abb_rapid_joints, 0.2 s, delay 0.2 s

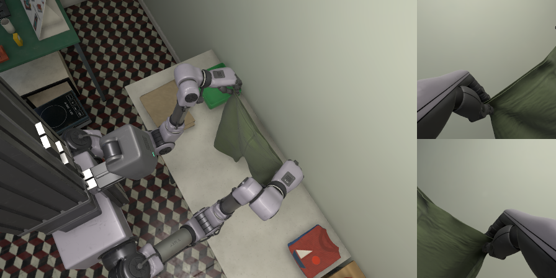R joints 51 -6 109 12 -95 -4, 643 -174 586, 46 21 -86, 84 23 50, 0, tips 10 43 124, 21 50 126, 5 54 127, -11 47 121, -28 48 109. L joints 51 -7 109 11 -95 -5, 644 168 585, 46 -21 -86, -83 23 -50, 0, tips 15 -38 125, 21 -51 126, 5 -51 127, -11 -47 122, -28 -48 109. Torso joints 597. Base. Camera 192 -295 1641, 23 30 -93, 87 -49 6
T_ROB_R: MoveAbsJ [51.3,-6.0,109.5,12.3,-95.0,-3.9], vmax, fine, tool0;
T_ROB_R: g_MoveTo 0.0;
T_ROB_R: Set_thumb [10.2,43.2,123.5];
T_ROB_R: Set_index [20.6,50.0,125.5];
T_ROB_R: Set_middle [5.0,53.9,127.4];
T_ROB_R: Set_ring [-10.8,47.3,121.2];
T_ROB_R: Set_little [-28.3,48.1,109.0];
T_ROB_L: MoveAbsJ [51.1,-7.3,109.4,11.1,-94.6,-4.6], vmax, fine, tool0;
T_ROB_L: g_MoveTo 0.0;
T_ROB_L: Set_thumb [14.6,-38.4,124.8];
T_ROB_L: Set_index [20.8,-51.4,126.0];
T_ROB_L: Set_middle [5.0,-50.6,126.7];
T_ROB_L: Set_ring [-10.7,-47.0,121.7];
T_ROB_L: Set_little [-28.3,-48.4,109.3];
Set_torso [597.4];
Set_base [0.0,0.0,0.0];

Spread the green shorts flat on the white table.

T_ROB_R: MoveAbsJ [51.8,-5.5,108.1,13.0,-92.7,-4.0], vmax, fine, tool0;
T_ROB_R: g_MoveTo 0.3;
T_ROB_R: Set_thumb [23.1,87.8,93.8];
T_ROB_R: Set_index [18.8,21.6,110.0];
T_ROB_R: Set_middle [5.0,36.1,117.3];
T_ROB_R: Set_ring [-10.8,47.4,121.5];
T_ROB_R: Set_little [-28.8,48.7,109.3];
T_ROB_L: MoveAbsJ [51.7,-6.8,107.9,11.8,-92.4,-4.5], vmax, fine, tool0;
T_ROB_L: Set_thumb [22.8,-85.6,94.7];
T_ROB_L: Set_index [18.7,-21.6,109.7];
T_ROB_L: Set_middle [5.0,-34.2,117.0];
T_ROB_L: Set_ring [-11.3,-47.7,121.7];
T_ROB_L: Set_little [-28.4,-48.8,109.3];
Set_base [0.6,0.0,0.0];
